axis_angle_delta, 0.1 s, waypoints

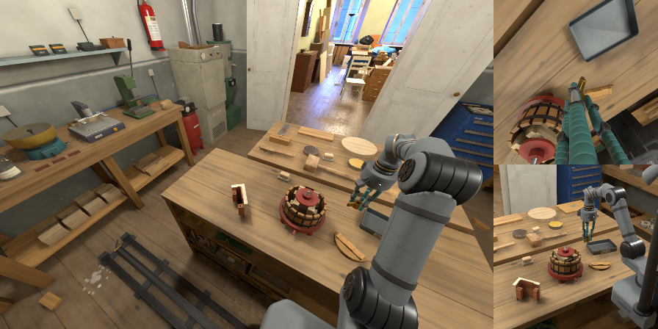R 620 -7 168, 0 0 -100, 4 -100 0, 33. Base. Camera 14 209 761, 66 36 -66, 48 -88 0

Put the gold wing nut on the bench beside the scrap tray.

position: 0.0 0.1 -5.2; rotation: 0.03 -0.06 -1.00 7.5; gripper: 0.0
base: 0.0 0.0 0.0
